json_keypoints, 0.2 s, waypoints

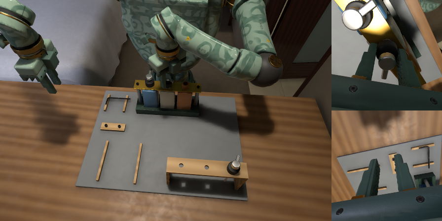R 498 -277 236, 1 -1 -100, -100 -9 -1, 25. L 363 36 162, -1 0 -100, -74 67 0, 31. Base. Camera 853 119 695, -57 -11 -82, -17 99 -1
{"right": {"points": [496.1, -276.2, 356.1, 519.7, -274.9, 236.4, 475.4, -278.8, 235.9]}, "left": {"points": [363.8, 36.7, 281.7, 344.3, 53.4, 161.7, 382.0, 19.2, 161.6]}, "base": [0.0, 0.0, 0.000]}

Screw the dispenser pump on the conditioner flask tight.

{"right": {"points": [496.1, -276.0, 356.2, 519.8, -274.7, 236.5, 475.5, -278.5, 236.0]}, "left": {"points": [363.9, 36.9, 282.2, 356.0, 43.1, 162.2, 370.9, 29.6, 162.2]}, "base": [-0.1, 0.0, 0.000]}
